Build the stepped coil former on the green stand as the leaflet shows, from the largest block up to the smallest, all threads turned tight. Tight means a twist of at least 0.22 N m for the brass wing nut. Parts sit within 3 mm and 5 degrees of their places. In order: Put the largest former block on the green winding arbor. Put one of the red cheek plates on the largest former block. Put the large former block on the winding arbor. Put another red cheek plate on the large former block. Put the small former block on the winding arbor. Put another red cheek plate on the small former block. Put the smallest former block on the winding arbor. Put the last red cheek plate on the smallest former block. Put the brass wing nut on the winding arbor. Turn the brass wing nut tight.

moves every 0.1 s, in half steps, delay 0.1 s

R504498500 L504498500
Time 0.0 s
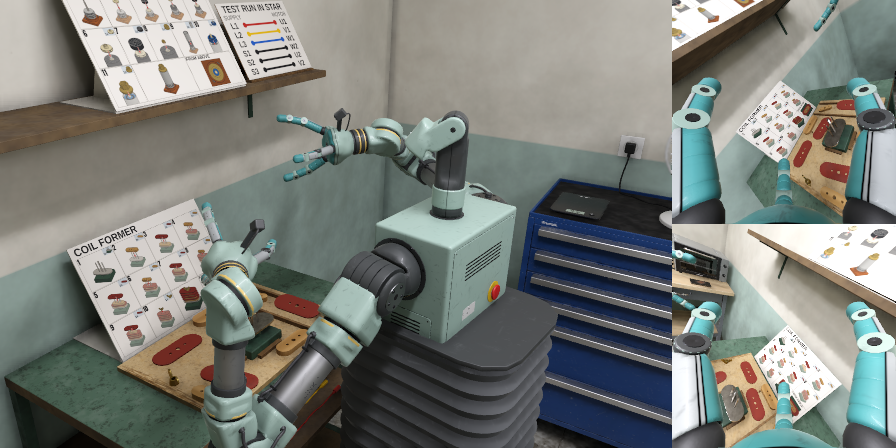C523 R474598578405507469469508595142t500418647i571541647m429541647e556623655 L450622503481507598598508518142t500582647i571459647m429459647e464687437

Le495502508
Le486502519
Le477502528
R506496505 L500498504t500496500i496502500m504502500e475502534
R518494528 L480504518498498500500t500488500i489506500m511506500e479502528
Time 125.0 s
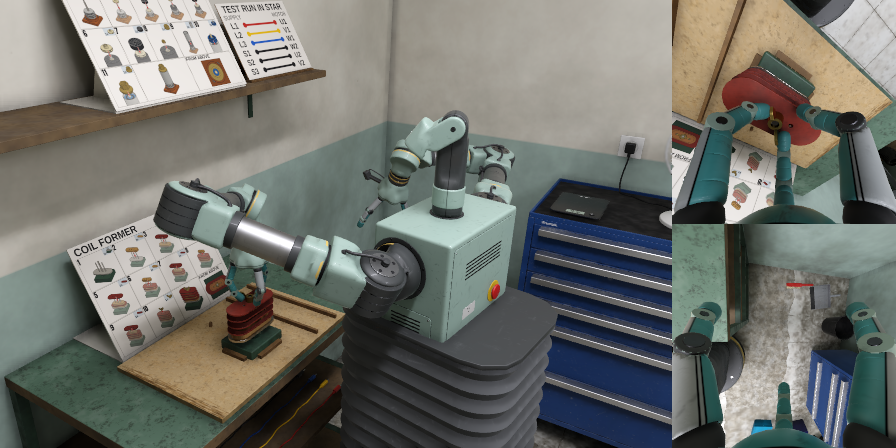C523 R538671660479591536583498555142t500418647i571541647m429541647e617627657 L451683561500600500552500415035t500525646i522487647m478487647e434602496

hold
L504486500500454500500t500502500i501500499m499498500
L508474505500406500500e505490509
L509464509500366500500i501499500m498499500e505486509
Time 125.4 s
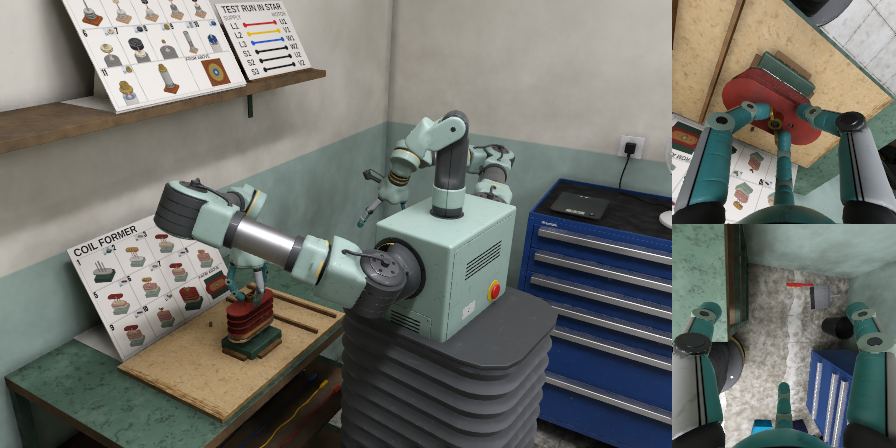C523 R538671660479591536583498555142t500418647i571541647m429541647e617627657 L452683561500600500554500416035t500525646i522487646m478487647e434602496

L507464511500350500500e505488510
L505472510500344498500e503496510
L499484508500342500500m500501500
L497492506500340500500t500497499i496503499m505503498
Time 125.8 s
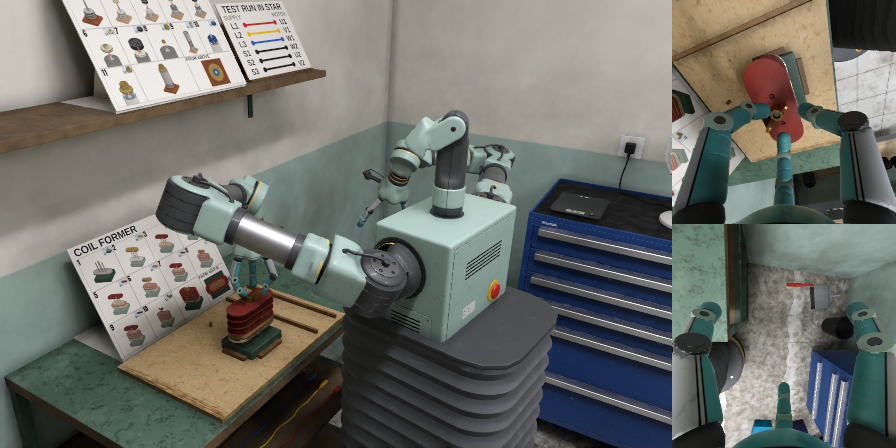C523 R538671660479591536583498555142t500418647i571541647m429541647e617627657 L453677563500600500599500485038t500527646i523486646m477486647e435600497

L495496506500340500500t500498500i499501500m502501500
L496498504500340500500t500497499i497502499m504502499
L496498502500342500500t500500501i501500501m499500501
L496498500500342500500
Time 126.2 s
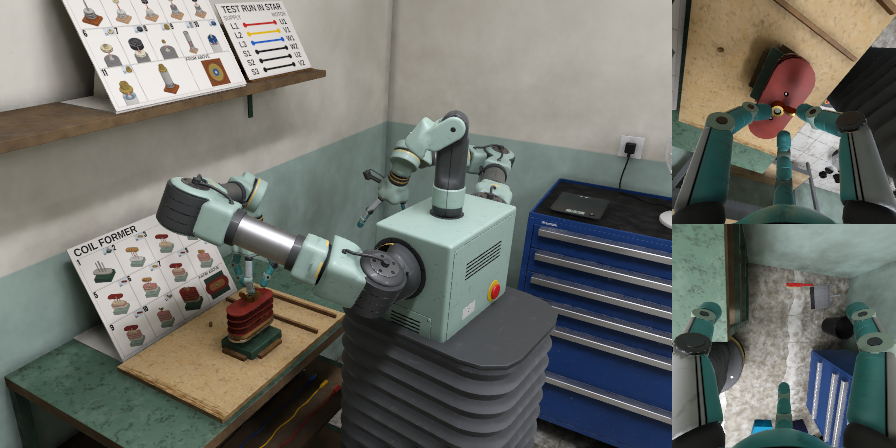C523 R538671660479591536583498555142t500418647i571541647m429541647e617627657 L452677564500600500583500556033t500525646i521488646m479488646e434601498

L496498498500342500500
L496498498500340500500
L498498498500340500500
L500498500500340500500e496512504
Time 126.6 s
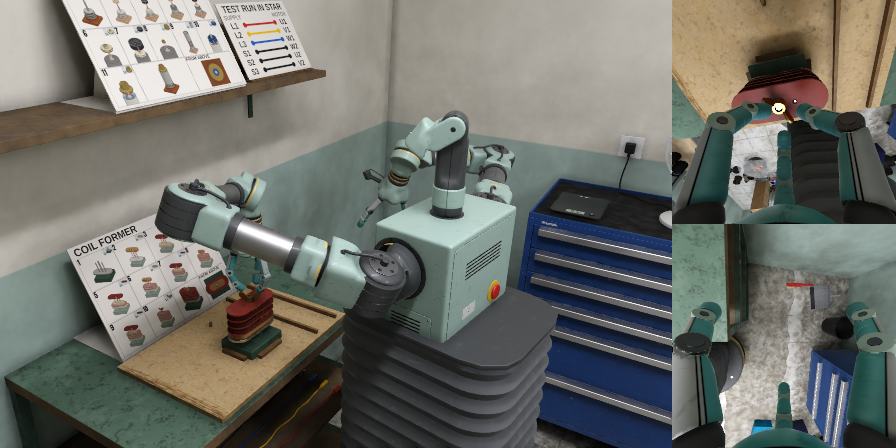C523 R538671660479591536583498555142t500418647i571541647m429541647e617627657 L451677564500600500513500599034t500525647i522488647m479488647e433604497

L500498500500342500500
L500498500498342500500
L500498502498342500500
L500498504500340500500
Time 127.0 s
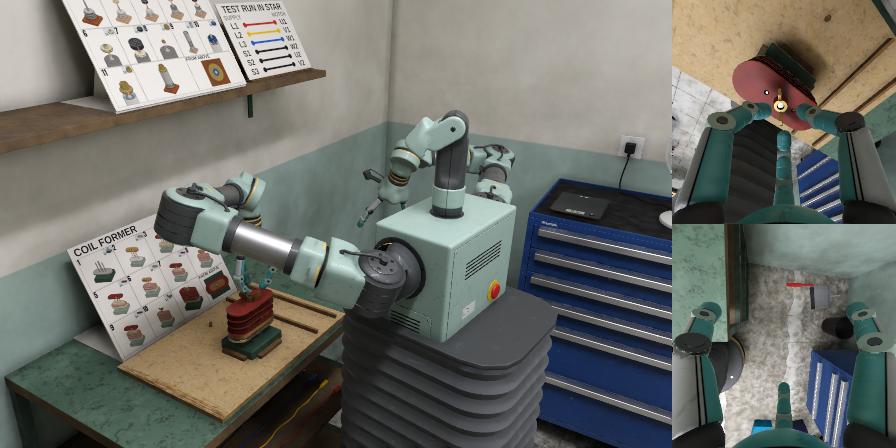C523 R538671660479591536583498555142t500418647i571541647m429541647e617627657 L451677565501600500427500568034t500525647i522488647m478488647e432607497

L498498504500340500500
L496498504500340500500
L492498503500342500500
L490498503498342500500e495520506
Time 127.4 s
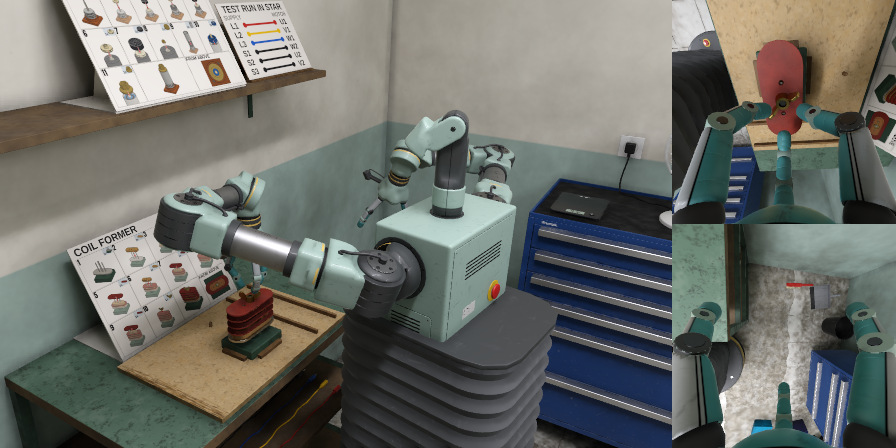C523 R538671660479591536583498555142t500418647i571541647m429541647e617627657 L450677566500600500401500489034t500525647i522488647m478488647e431610498

L488498501498342500500e496516502
L488498497500340500500
L489500491500348500500
L491512491500388500500
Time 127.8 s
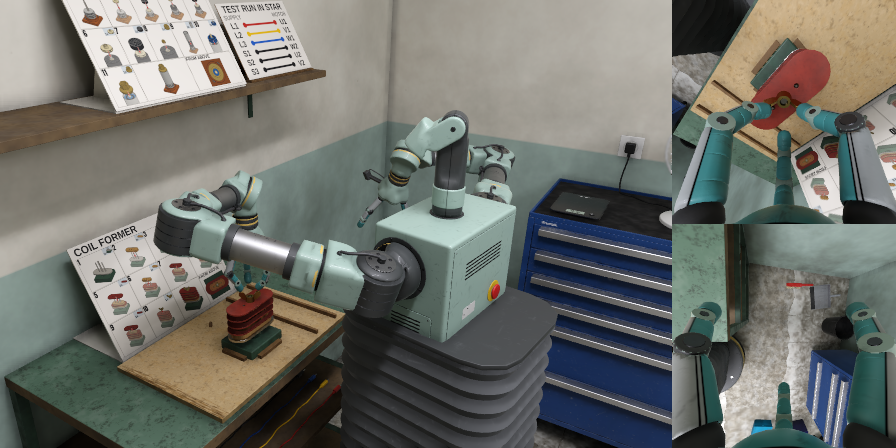C523 R538671660479591536583498555142t500418647i571541647m429541647e617627657 L449677566501600500442500419034t500525647i522488647m478488647e431613498

L495526493
L498534496500478500500
L502532498500500500500
L502520498500506500500
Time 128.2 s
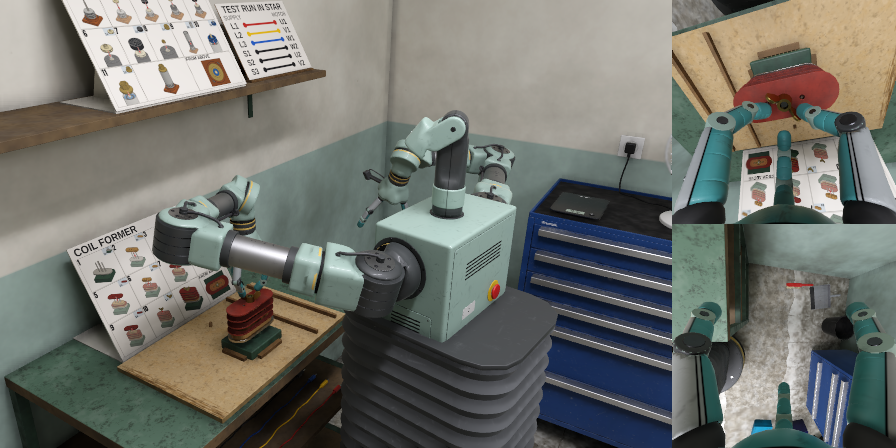C523 R538671660479591536583498555142t500418647i571541647m429541647e617627657 L448680566501600500476500403034t500525647i522488647m478488647e430616497

L502510498500506500500
hold
hold
hold
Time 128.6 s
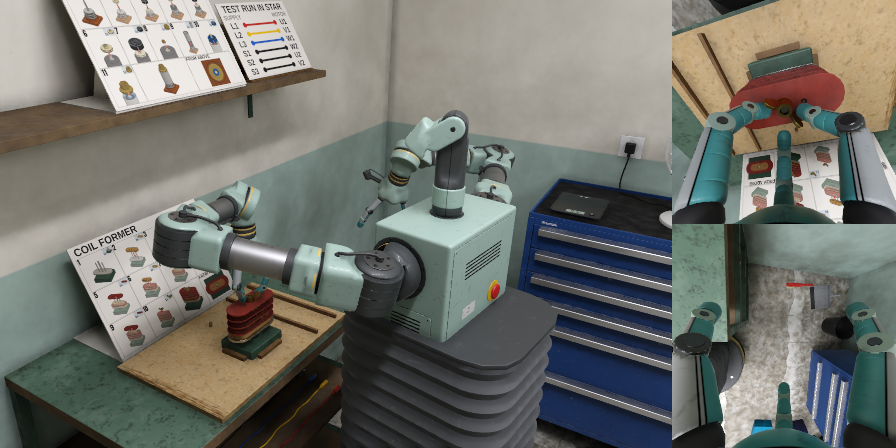C523 R538671660479591536583498555142t500418647i571541647m429541647e617627657 L448683566501600500473500404034t500525647i522488647m478488647e430617498

L506498499500550502500
L510498501500598502500
L514496501500640502500
L516496501500656500500
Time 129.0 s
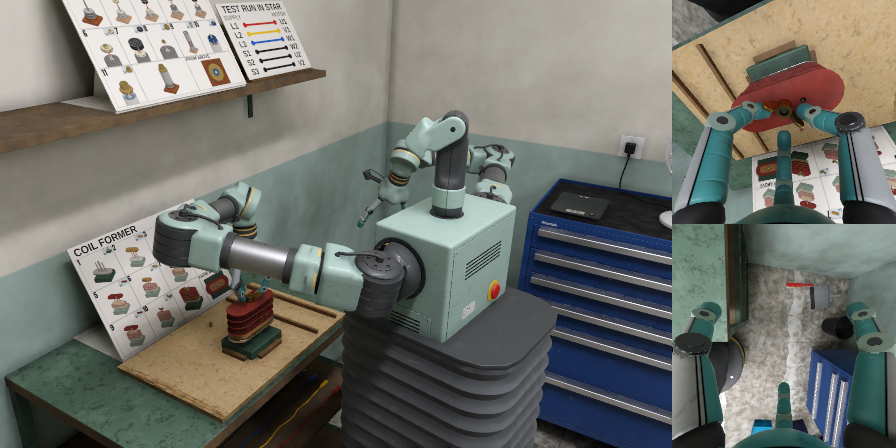C523 R538671660479591536583498555142t500418647i571541647m429541647e617627657 L448683566500600500447500415034t500525647i521487647m478488647e430616499

L518498498500662500500
L517498493500664500500
L517498489500664500500e506474501
L515498487500666500500i501502499e506474499
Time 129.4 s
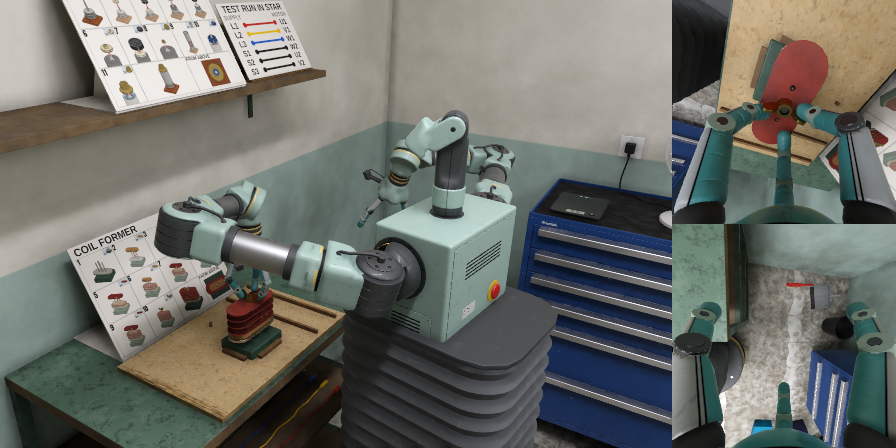C523 R538671660479591536583498555142t500418647i571541647m429541647e617627657 L451683566500600500401499484034t500525647i521487647m478488647e431612499

L511498485500666500500t500499499e506474497
L510498483500666498500e506478497
L506498480500664500500
L502498480500664500500
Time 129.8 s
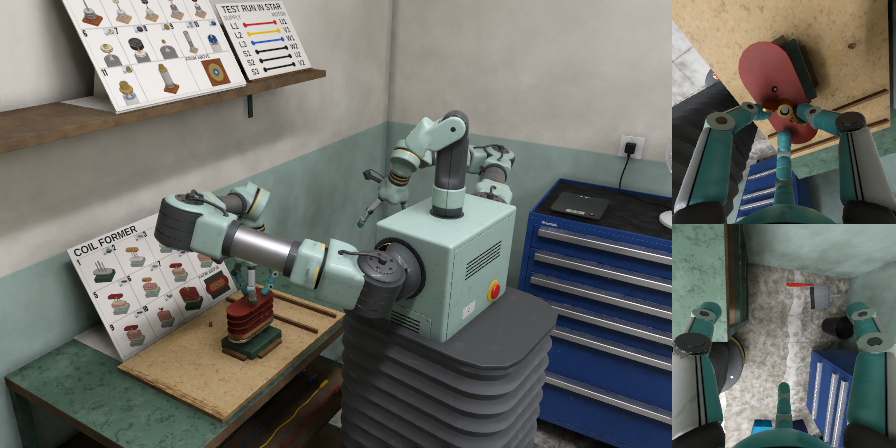C523 R538671660479591536583498555142t500418647i571541647m429541647e617627657 L453683565500600500418500558034t500525647i522487646m478488647e432609499

L498498480500664500500
L496498482500666500500
L491498483500666500500i501501501
L489498485500666500500
